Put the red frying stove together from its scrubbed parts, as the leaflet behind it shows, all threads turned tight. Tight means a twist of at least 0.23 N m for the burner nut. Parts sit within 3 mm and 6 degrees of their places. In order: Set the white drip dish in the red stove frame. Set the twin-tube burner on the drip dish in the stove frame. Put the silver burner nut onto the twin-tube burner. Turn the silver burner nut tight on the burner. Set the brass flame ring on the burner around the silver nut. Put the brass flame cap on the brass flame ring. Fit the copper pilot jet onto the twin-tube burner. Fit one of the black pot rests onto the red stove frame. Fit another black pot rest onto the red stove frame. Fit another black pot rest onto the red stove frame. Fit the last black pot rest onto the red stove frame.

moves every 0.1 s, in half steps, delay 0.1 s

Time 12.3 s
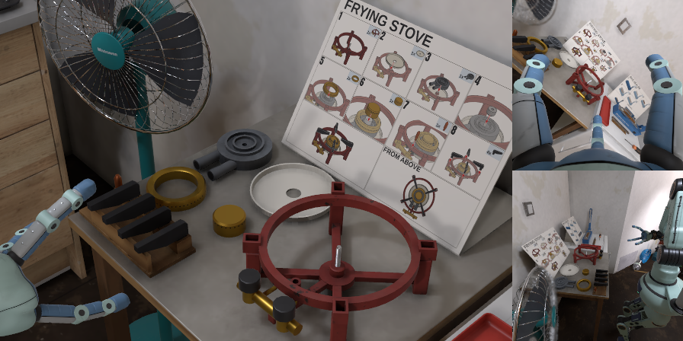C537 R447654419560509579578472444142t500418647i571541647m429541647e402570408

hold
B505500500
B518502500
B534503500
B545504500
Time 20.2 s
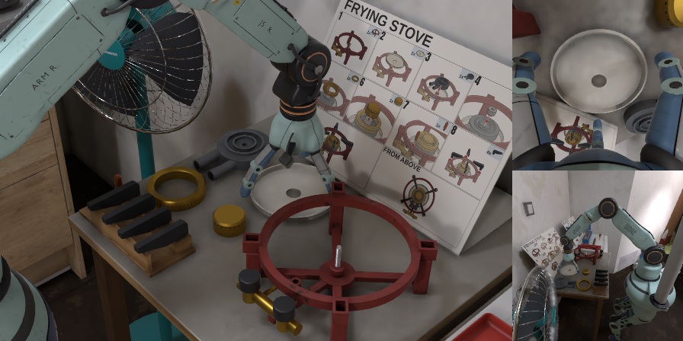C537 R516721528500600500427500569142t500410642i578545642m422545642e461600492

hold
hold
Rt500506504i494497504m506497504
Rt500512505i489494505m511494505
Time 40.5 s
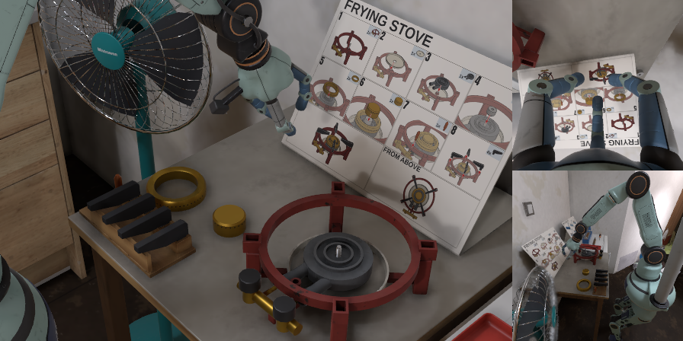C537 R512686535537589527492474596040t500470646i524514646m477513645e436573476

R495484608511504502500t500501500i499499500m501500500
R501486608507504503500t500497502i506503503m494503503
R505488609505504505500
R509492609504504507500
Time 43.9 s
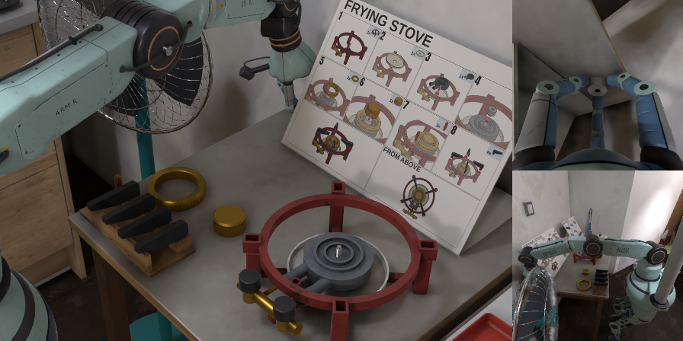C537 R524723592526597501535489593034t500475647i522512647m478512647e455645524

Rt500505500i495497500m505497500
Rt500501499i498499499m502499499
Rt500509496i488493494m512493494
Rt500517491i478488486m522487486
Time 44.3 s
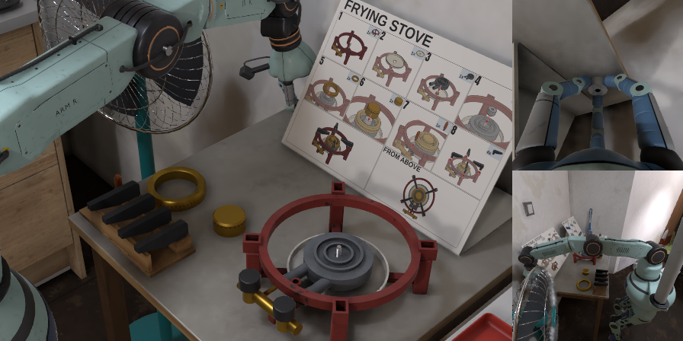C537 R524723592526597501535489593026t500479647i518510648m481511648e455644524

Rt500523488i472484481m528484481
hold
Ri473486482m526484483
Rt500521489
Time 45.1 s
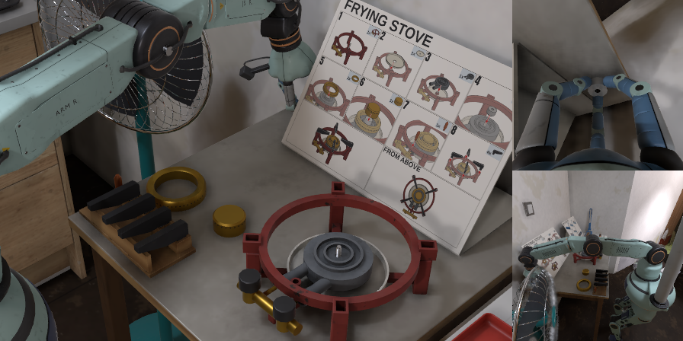C537 R523722592526597501535489593022t500481646i517508646m483510646e455645524

R491430496498494502500
R486426493497490503500
R481428488497484505500
R475430479495478505500i472487482m526483483
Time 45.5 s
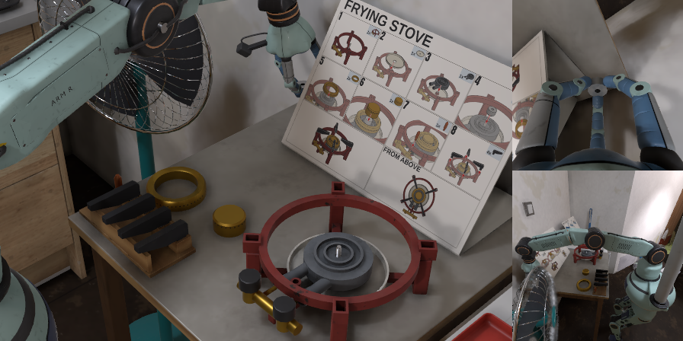C537 R522707591524597501530491595022t500481646i517508646m483510646e454635522

R473434469495474505500
R471442461495472507500
R474452448495472507500
R478464435497474505500
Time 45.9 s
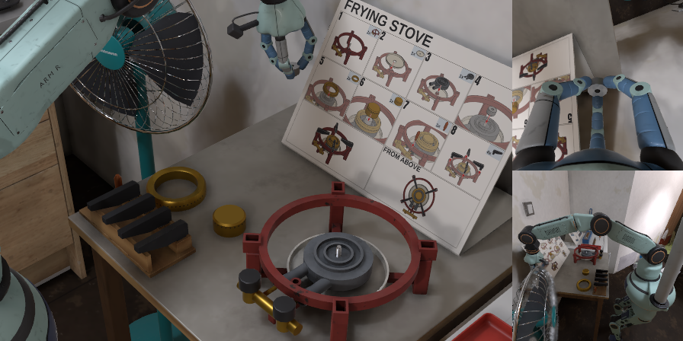C537 R516695585520598503514494599022t500481646i516509646m483510646e451616516

R483474422499476504500
R490480408499478504500
R496488398498480502500
R501496393498482500500
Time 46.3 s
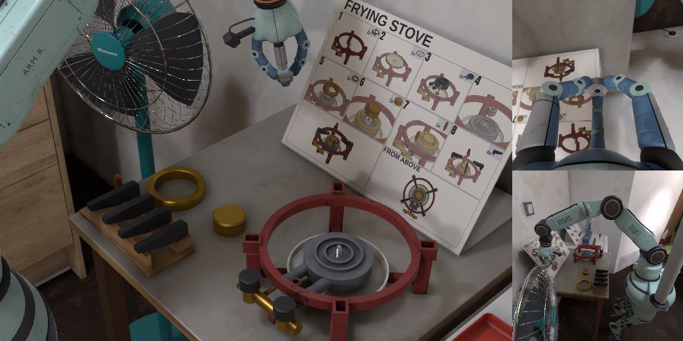C537 R512689569517598505495496600022t500481646i516509646m483510646e448597504

R507502392498482500500
R510504394498484502500
R514504395498484502500
R518504396500484502500
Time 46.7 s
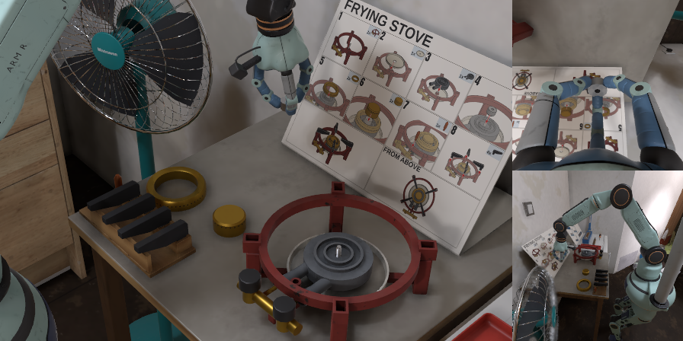C537 R513689543515599507480496598022t500481646i516509646m482510646e446585490

R520506395500486500500
R522506395500486500500
R525506396498484502500
R527508398498484502500
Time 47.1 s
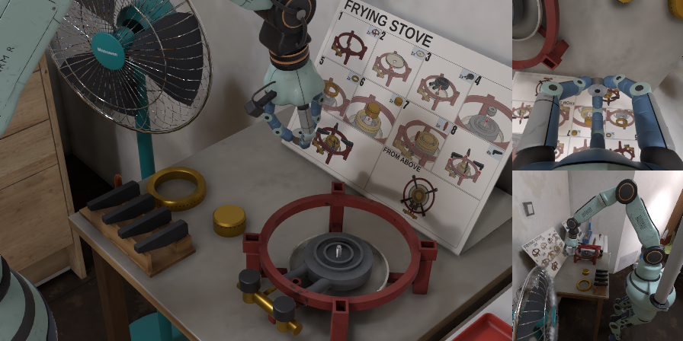C537 R518690520513599509469495595022t500481646i516509646m482510646e446580479

R526508396500484500500
R526508396500484500500
R525510396500484500500
R525512398500486500500
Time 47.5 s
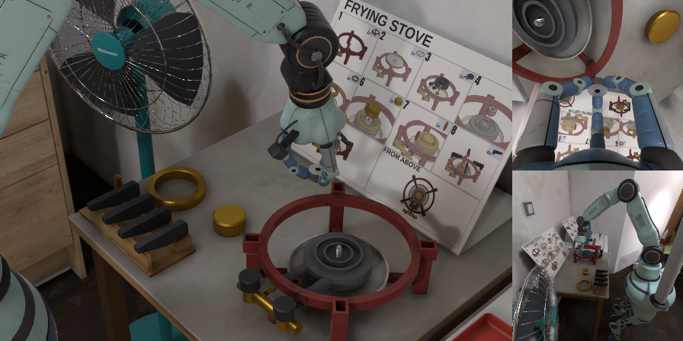C537 R523692497511599511458494590022t500481646i516509646m482510646e448579470

R525514398500486500500
R522520403500486500500
R517528427500490500500
R510532453500494500500
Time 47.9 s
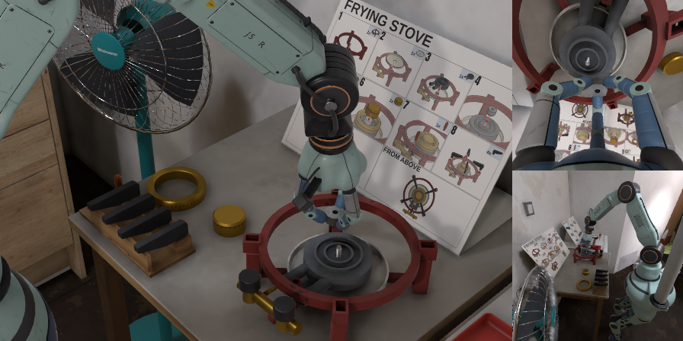C537 R528696476509599513449493586022t500481646i516509646m482510646e452580462

R506522478
hold
R500502500498500500500i473488483
hold
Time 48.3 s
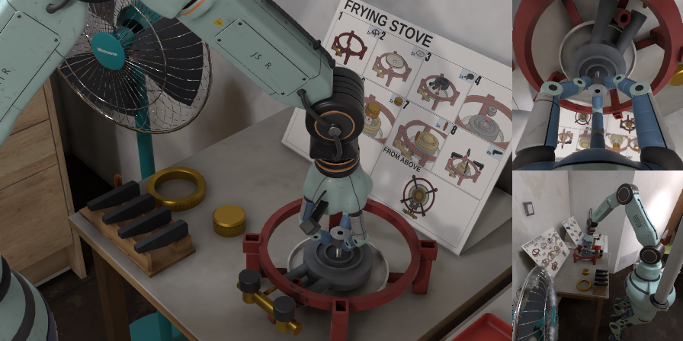C537 R529700472509599513447493585022t500481646i516509646m482510646e456582459

hold
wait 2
R500502500
R500506500498500498500
R500508498
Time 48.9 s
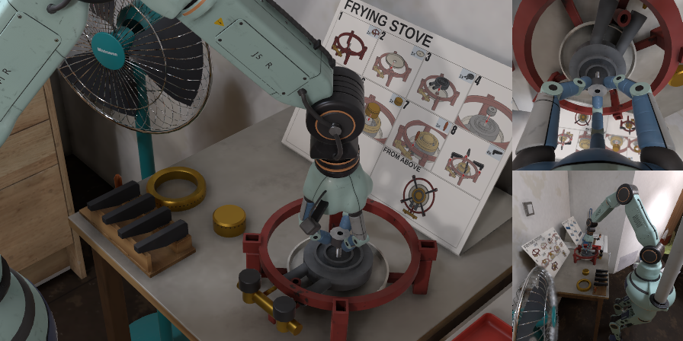C537 R529700472508599513447494585022t500481646i516509646m482510646e456582459

R500510500500500500500
R500512500
R500510500
R500506500
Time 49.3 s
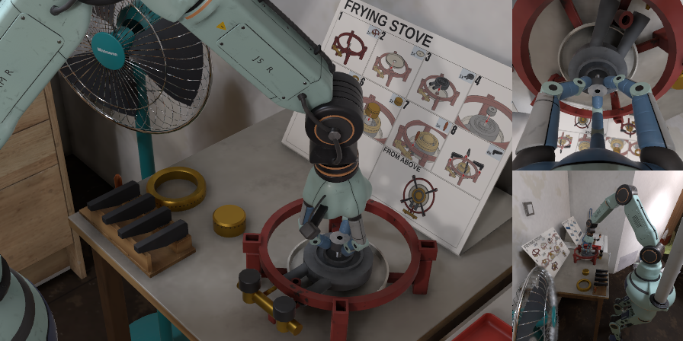C537 R529703471509599512447494585022t500481646i516509646m482510646e457583460

hold
hold
R500504500
R500508500
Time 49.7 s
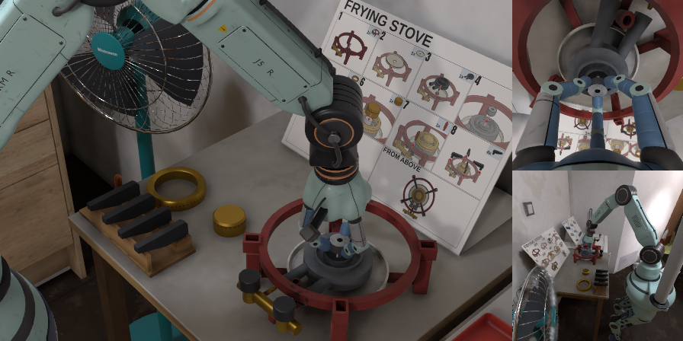C537 R529703471509599512447494585022t500481646i516509646m482510646e457583460

R500508500
hold
R500502500
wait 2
Rt500511495i485493493m514491493
Rt500499500i499500500m501500500
Rt500498500i502501500m498501500
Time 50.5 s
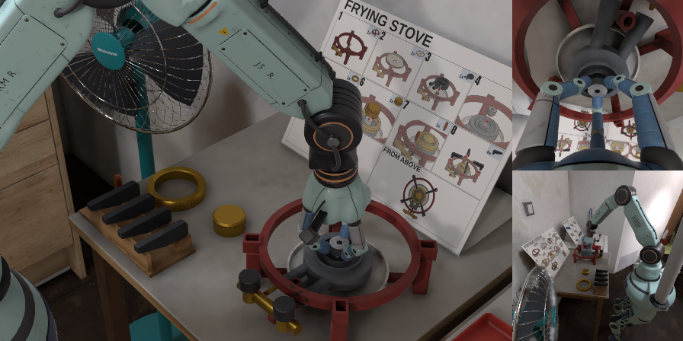C537 R529705471509599512447494585022t500481646i516509646m482510646e458584460

Rt500496500i503502500m497502500
Rt500492500i508504500m494504500
Rt500492500i509505500m493504500
Rt500495500i509505500m496502500
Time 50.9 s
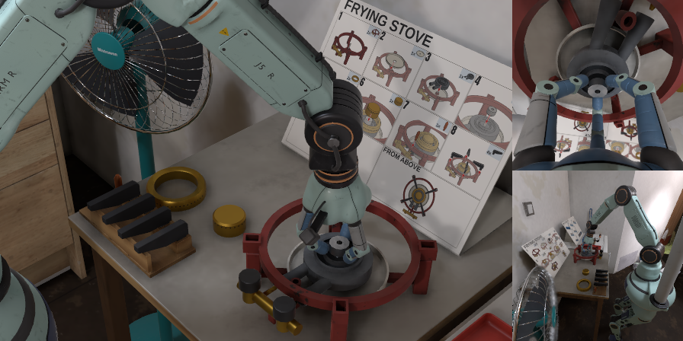C537 R529705471509599512447494585035t500474646i521512646m477513646e458584460

Ri505503500m499501500
R500500500497500503500i501500500
R500496502490500508500i498499500
R501494506484500512500
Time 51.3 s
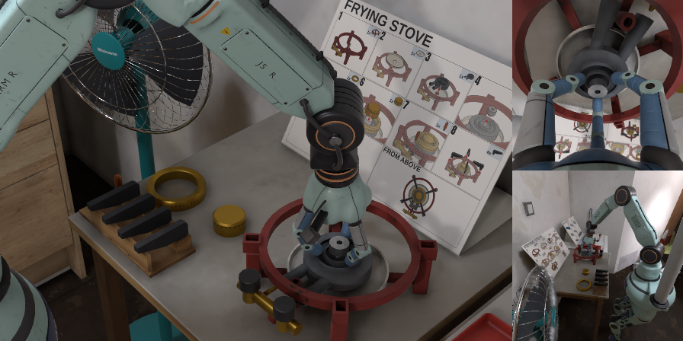C537 R528705471507599510447495585044t500471646i527515646m475515646e458584460

R501494506482500512500
R500496502486500509500
R500498500493500504500
hold
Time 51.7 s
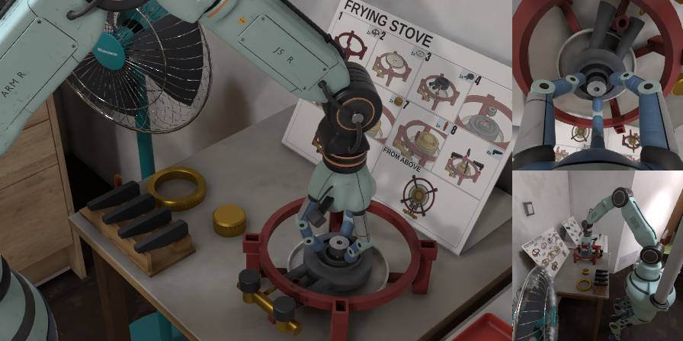C537 R529704472500600500447500585042t500471646i525515646m475515646e460587463

hold
hold
Rt500504500i496498500m504498500
hold
Rt500504500m504498500
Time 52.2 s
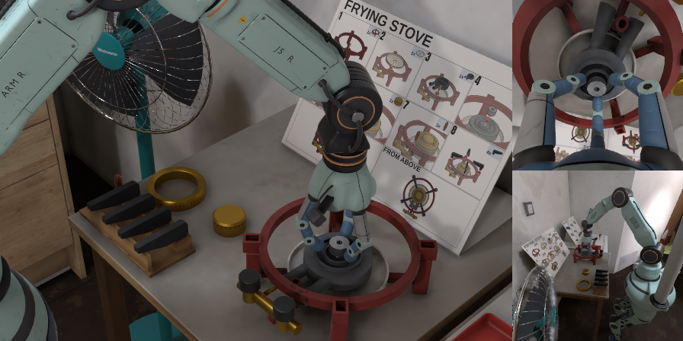C537 R529704472500600499447501585038t500473646i523514646m476514646e460587463

Rt500504500i496498500m504498500
Rt500504500i497498500m504498500
Rt500504500i497498500m504497500
Rt500504500i496498500m504497500
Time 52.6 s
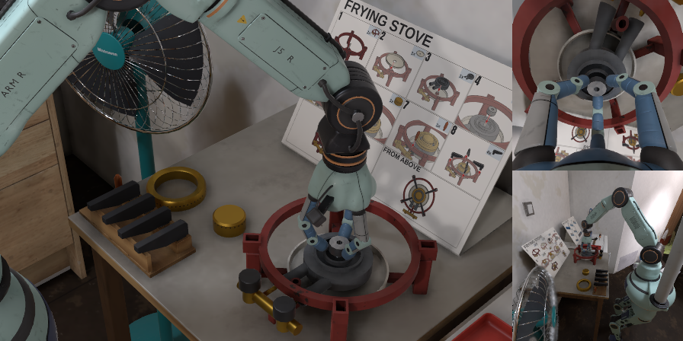C537 R529704472500600499447501585030t500477646i520512646m480512646e460587463

Rt500499500i496498500m499500500
Ri496498500
Rt500502500i500499500m503498499
Rt500509497i492495496m511494495
Rt500512495i488493493m515491493
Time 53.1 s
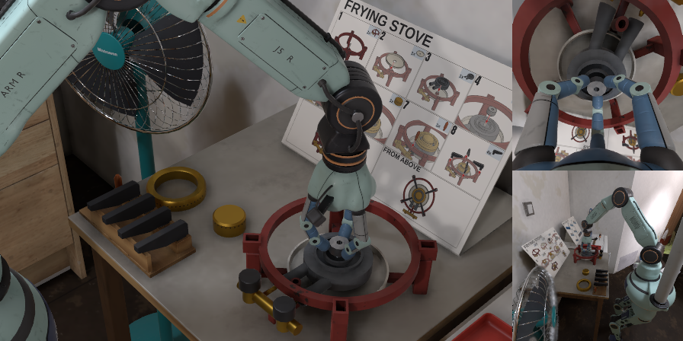C537 R528704472500600499447501585027t500478647i516510647m480511647e460587463

R500500502500526500500t500512495i486492492m516491492
R500500502500574500500t500512495i485492492m517490492
R500500500500608500500
R500500500500616500500t500513494i483493491m516489491
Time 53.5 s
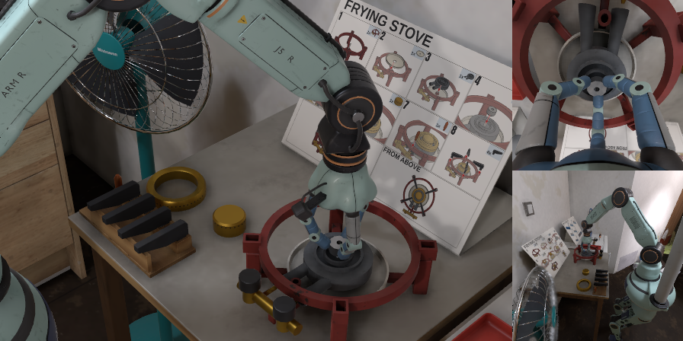C537 R529704472500600499481501598023t500480646i516508646m483511646e460587463

R500500500500618500500t500515493i481492489m518487489
R500500500500620500500t500516492i479491488m521486487
R500500500500620500500t500517492i478490487
R500500498500620500500m521485486
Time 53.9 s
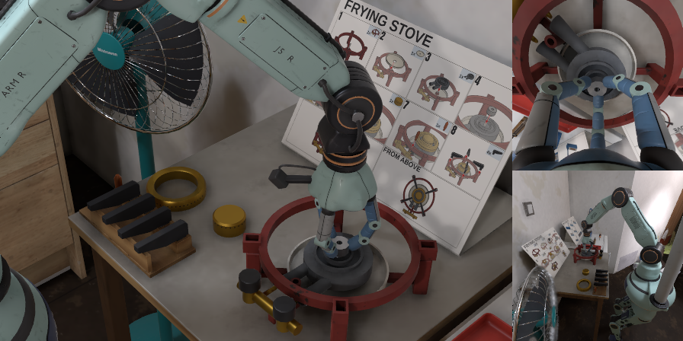C537 R529704472500600499564501577022t500481646i516508646m483511646e460587464

R500500498500618500500t500516492
R500500498500620500500
R500500498500620500500
R500500498500618500500i478491487
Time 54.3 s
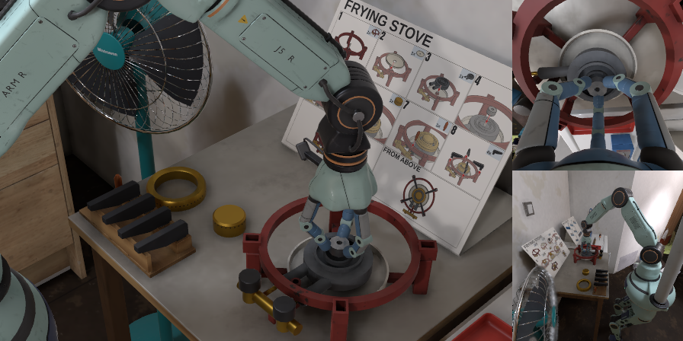C537 R529704472500600499600500498022t500481646i516508646m484511646e460587464

R498500498500620500500
R498500498500622500500
R498500498500620500500
R498500498500620500500
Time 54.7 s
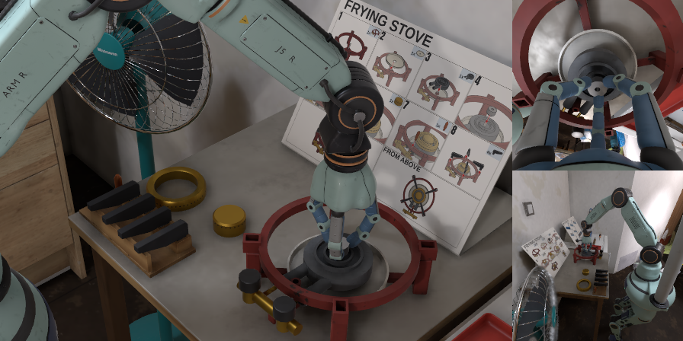C537 R529704472500600499562499421022t500481646i516508646m484511646e460587464

R498500498500620500500i477492487m520484487
R496500499500620500500
R496500499500620500500
R496500501500620500500
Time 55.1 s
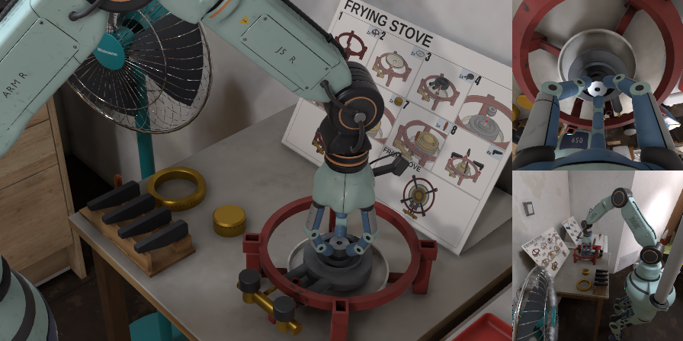C537 R529704472500600499477499403022t500481646i516508646m484511646e461587463

R496500501500620500500
R496500501500620500500
R496500501500592500500
R497500503500546500500t501516492i477493487m520484487
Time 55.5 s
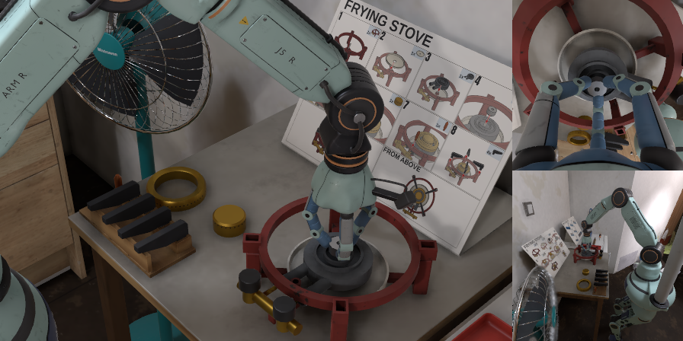C537 R529704472500600499411500454022t500481646i516508646m483511646e460587463

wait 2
Rt501513494i483494491m516488491
Rt500504498i494498497m506496497
Rt500499500i501500500m499501500
R498500502t500497500i502502500m497502500
Rt500496500i503503500m496502500
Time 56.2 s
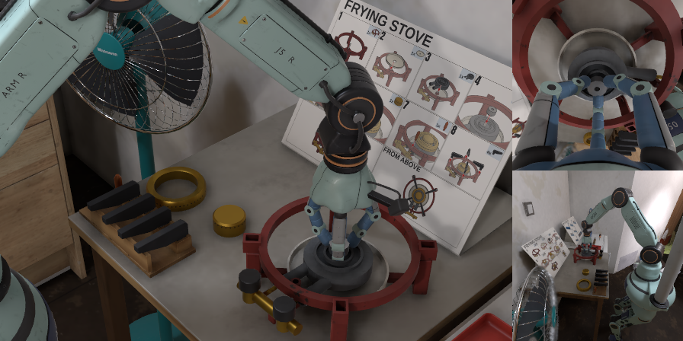C537 R529704472500600499406500465025t500479646i518509646m483511646e460587463

hold
hold
Ri502501500
R500500500500492500500t500499500i502501500m498500500
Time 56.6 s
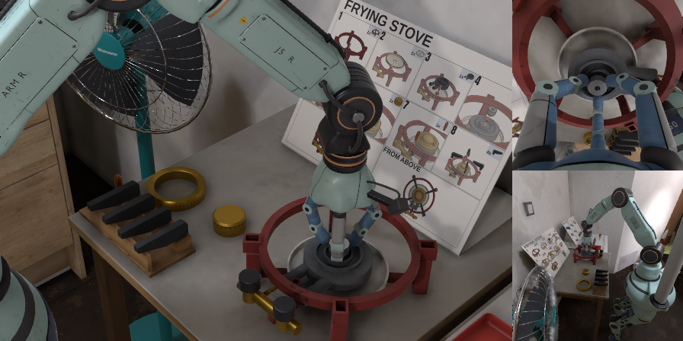C537 R529704472500600499406500465032t500475646i520511646m479513646e460587464

R500500500500454500500i502501500
R500500500500412500500
R500500500500394500500t500499500i501501500
R500500500500390502500
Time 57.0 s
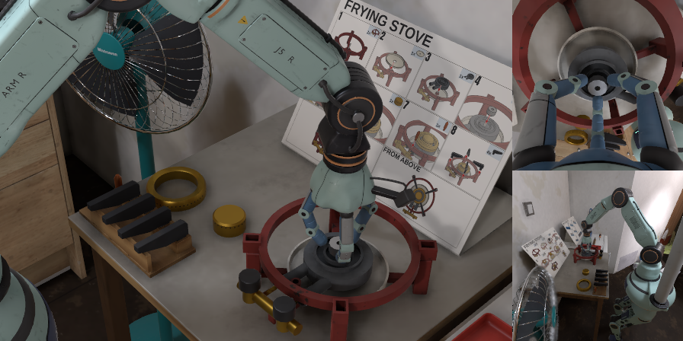C537 R529704472500600499424499436035t500474646i522512646m478513646e460587464

R500500500500388502500
R500500500500390500500
R500500500500388500500
R500500500502388500500
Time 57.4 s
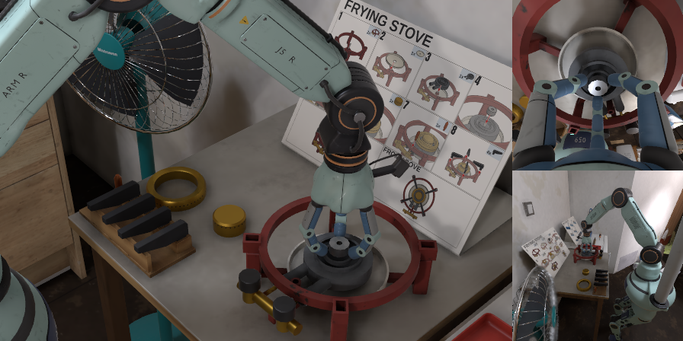C537 R529704472499600499485498401036t500474646i523513646m477513646e460587464

R500500500502390500500
R500500500500388500500
R500500500500388500500
R500500500500390500500
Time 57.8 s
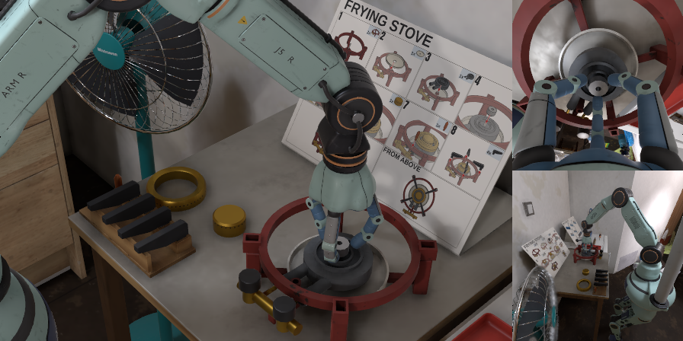C537 R529704472500600499571499430036t500474646i523513646m477513646e460587463

R500500498500388500500
R500500500500388500500
R500500500500388502500
R500500500500388500500
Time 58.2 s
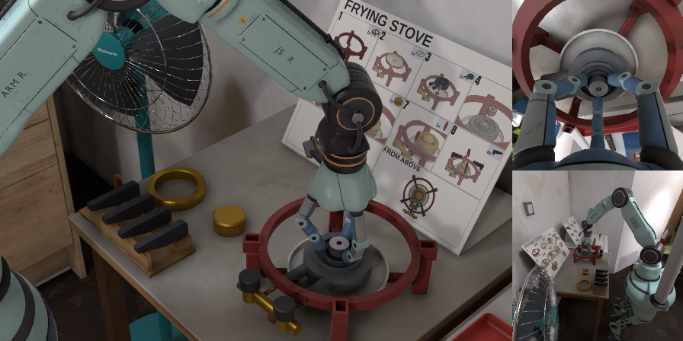C537 R529704472500600499600500495036t500474646i523513646m477513646e460587463

R500500500500388500500
R500498500500390500500
R500500500500390500500
R500500500500390500500
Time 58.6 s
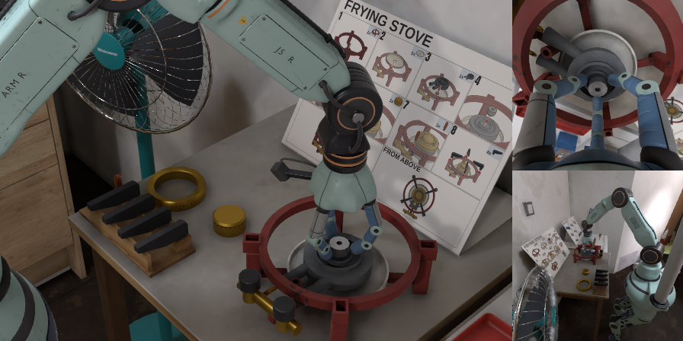C537 R529704472500600499563501578036t500474646i523513646m477513646e460587463

R500500500500388500500
R500500500500388500500
R500500500500390500500
R500500500500390500500
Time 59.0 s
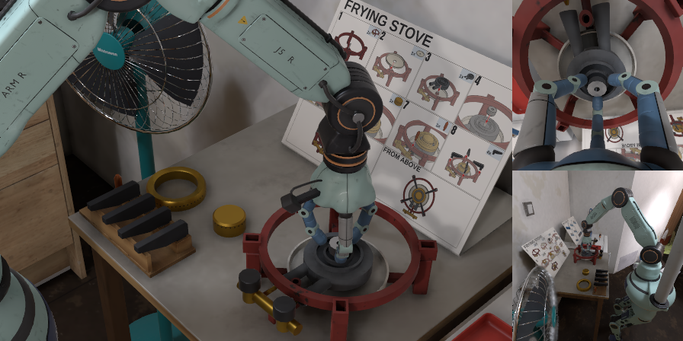C537 R529704472500600499485501599036t500474646i523513646m477513646e460587463

R500500500500388500500
R500500500500388500500
R500500500500390500500
R500500500500396500500
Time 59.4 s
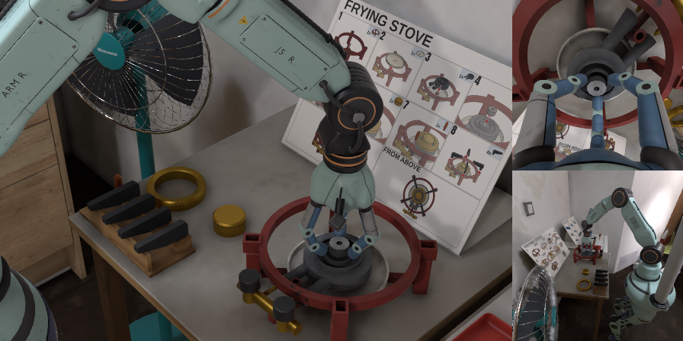C537 R529704472500600499417500556036t500474646i523513646m477513646e460587463

R500500500500434500500
R500500500500476500500
hold
hold
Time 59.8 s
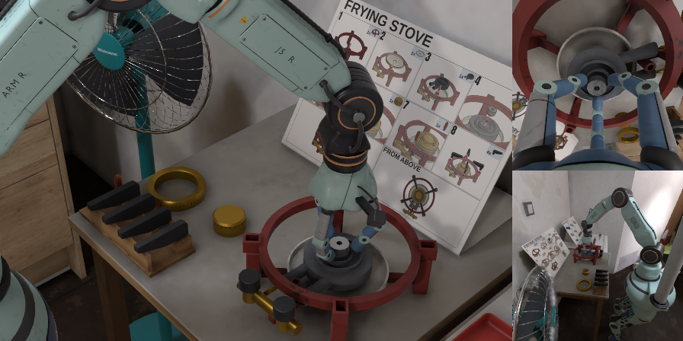C537 R529704472500600499400500509036t500474646i523513646m477513646e460587464

Rt500504500i497498500m504498500
hold
Rt500504500i497498500m504498500
Rt500504500i497498500m504498500
